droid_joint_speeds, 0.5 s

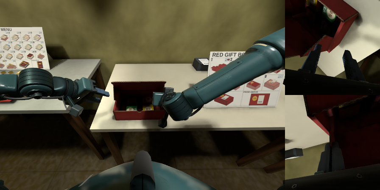R joints 120 21 -132 131 -143 73 131, 474 -93 127, 82 0 -57, 3 100 5, 2. L joints 119 69 -121 132 -106 41 87, 439 174 151, 53 -45 -72, -9 81 -57, 44. Torso joints 323. Base. Head 0 42. Camera 113 0 458, 74 0 -67, 0 -100 0

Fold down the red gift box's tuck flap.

[0.00, 0.00, 0.00, 0.00, 0.00, 0.00, 0.00, 1.00, -0.18, 0.16, 0.15, -0.32, 1.31, -0.13, -0.98, 0.60, 0.001, 0.000, 0.000, 0.000, 0.00, 0.00]
